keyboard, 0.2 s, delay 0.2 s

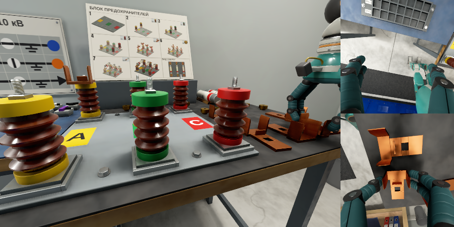R 350 109 304, 1 100 0, -19 0 98, 50, tips 0 -35 146, 12 32 147, -12 31 147. L -535 -154 60, 0 100 -1, 89 0 46, 126, tips 0 75 145, 12 -74 147, -12 -74 147. Base. Camera 144, 0 29 96, 100 0 0

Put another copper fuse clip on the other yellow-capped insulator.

R> r6 x19 thumb 0 5 -3 index 0 -5 -2 middle 0 -5 -2
